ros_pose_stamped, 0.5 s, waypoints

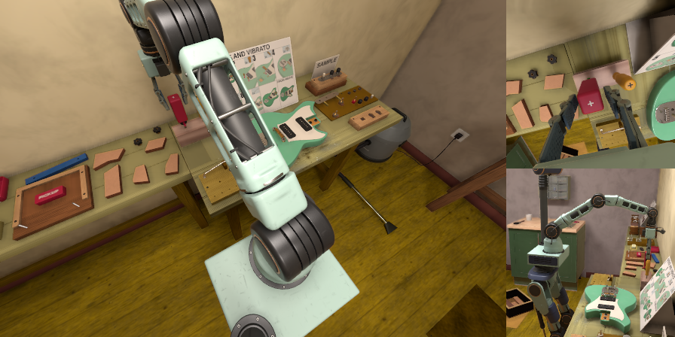R 669 55 188, 0 -1 -100, -1 -100 1, 59. Base. Camera -18 101 670, 48 -27 -83, -49 -87 0
pose: {position: {x: 0.6694, y: 0.0550, z: 0.1878}, orientation: {x: 1.000, y: -0.006, z: 0.001, w: 0.004}}
gripper: {position: 0.0595}
base: {forward: 0.0000, left: 0.0000, turn_left: 0.000}

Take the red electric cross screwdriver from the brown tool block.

pose: {position: {x: 0.6696, y: 0.0553, z: 0.1326}, orientation: {x: 1.000, y: -0.006, z: 0.002, w: 0.004}}
gripper: {position: 0.0560}
